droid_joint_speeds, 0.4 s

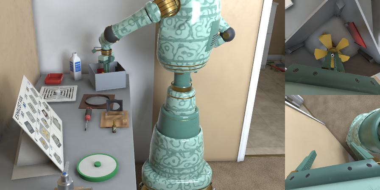R joints -49 1 -2 123 134 108 151, 12 -276 799, -29 -20 -94, -1 98 -21, 110. L joints 62 16 -90 68 89 -84 -104, 475 88 859, 1 -1 -100, -8 -100 1, 10. Torso joints 450. Base. Camera -556 1741 1579, 39 -82 -41, -90 -43 2

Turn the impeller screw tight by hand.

[0.00, 0.00, 0.00, 0.01, 0.00, 0.00, 0.00, 0.00, 0.03, 0.00, -0.04, 0.00, 0.03, 0.02, -1.73, 0.77, -0.002, 0.000, 0.000, 0.000]
